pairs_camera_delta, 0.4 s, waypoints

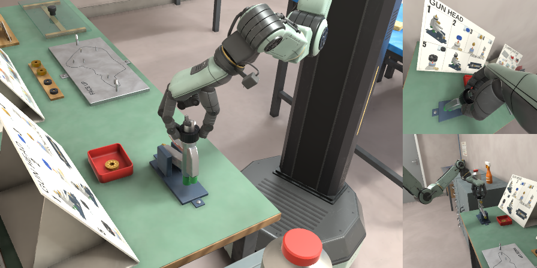R -25 -9 973, -5 81 59, -99 -10 6, 36, tips 18 28 149, 32 83 150, 8 83 149, -13 51 67. Base. Camera 747, 5 -80 -60

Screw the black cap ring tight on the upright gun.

position x=+0 y=+1 z=-1 rotation rx=-0.7 ry=+24.0 rz=+18.0 grip=-15 thumb thumb_x=+5 thumb_y=+19 thumb_z=-5 index index_x=-2 index_y=-11 index_z=-3 middle middle_x=+0 middle_y=-9 middle_z=-3 ring ring_x=+0 ring_y=+1 ring_z=+0 | base forward=+0 left=+0 turn_left=+0.0
